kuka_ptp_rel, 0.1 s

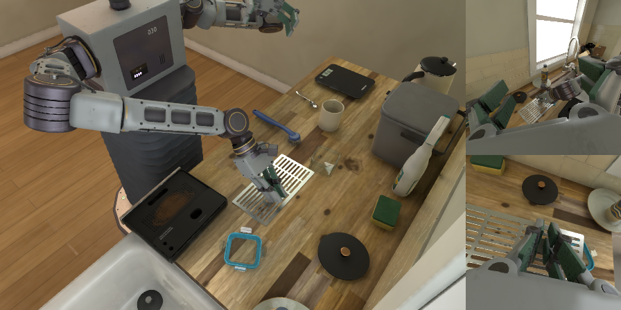R joints 115 28 -123 98 -117 53 85, 719 -85 133, 68 1 -73, 0 -100 -2, 10. L joints 55 59 -19 132 -101 52 39, 517 123 476, 67 -73 -14, -66 -67 33, 112. Torso joints 364. Camera 979 -555 876, -44 50 -74, 76 65 -1

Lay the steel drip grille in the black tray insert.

R: PTP_REL {A1 1.79, A2 3.51, A3 -0.61, A4 4.13, A5 -0.08, A6 0.36, A7 0.04}
R: GRIP(0.0)
L: PTP_REL {A1 -0.08, A2 0.06, A3 0.05, A4 0.00, A5 0.05, A6 -0.06, A7 -0.05}
